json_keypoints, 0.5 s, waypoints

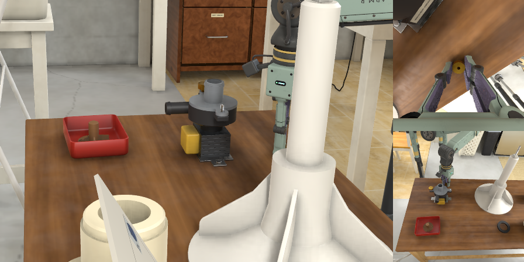R 586 59 683, 0 0 -100, -81 -58 0, 24. Camera 1212 951 1106, -42 -83 -35, -90 44 4
{"arm": {"points": [586.2, 58.9, 803.2, 603.7, 71.3, 683.1, 568.0, 45.8, 683.3]}}

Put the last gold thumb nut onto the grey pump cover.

{"arm": {"points": [603.3, 58.0, 869.0, 607.4, 75.2, 749.1, 599.1, 41.2, 749.0]}}
